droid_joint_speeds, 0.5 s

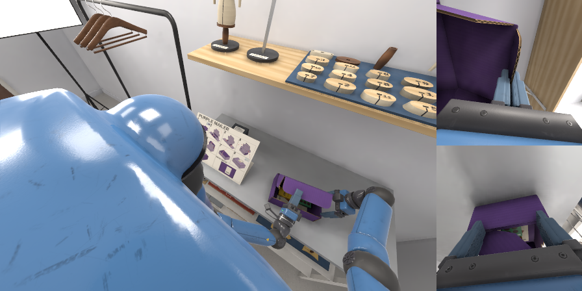R joints -8 46 39 18 -92 -111, 634 -71 928, -16 29 -94, -88 -47 1, 93. L joints -45 0 75 -117 -72 21, 515 48 1025, 89 31 34, -30 -16 94, 7. Torso joints 763. Base. Head 54 52. Camera 68 61 1683, 36 51 -78, 81 -58 0

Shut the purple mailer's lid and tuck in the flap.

[0.00, 0.00, 0.00, 0.00, 0.00, 0.00, 0.00, -0.19, -0.17, 0.85, 1.05, 0.07, -0.92, 0.51, 0.000, 0.000, 0.000, 0.000, 0.00, 0.00]
